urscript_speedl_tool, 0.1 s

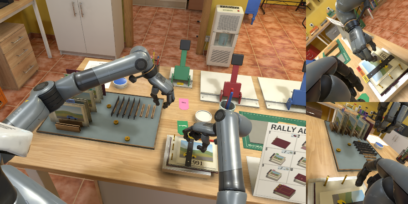R 185 751 607, -22 97 -7, -65 -9 76, 21, tips 17 21 107, 26 72 108, 6 44 74, -13 40 66. L 52 641 730, -2 100 3, -96 -3 27, 13, tips 17 -32 123, 25 -62 125, 6 -61 124, -13 -41 66. Base. Camera 870, 2 65 76, 100 -3 0

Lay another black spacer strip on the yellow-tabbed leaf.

speedl(in_tool([-0.008, 0.040, -0.005, 0.16, -0.24, -0.72]), a=5) # right
rq_move(202) # right
set_thumb([0.000, 0.000, 0.000]) # right
set_index([-0.001, 0.020, -0.003]) # right
set_middle([0.000, 0.000, 0.000]) # right
set_ring([0.000, 0.000, 0.000]) # right
speedl(in_tool([0.000, 0.000, 0.000, 0.00, 0.00, 0.00]), a=5) # left
rq_move(219) # left
set_thumb([0.000, 0.000, 0.000]) # left
set_index([0.000, 0.000, 0.000]) # left
set_middle([0.000, 0.000, 0.000]) # left
set_ring([0.000, 0.000, 0.000]) # left
set_base([0.000, 0.000, 0.00])
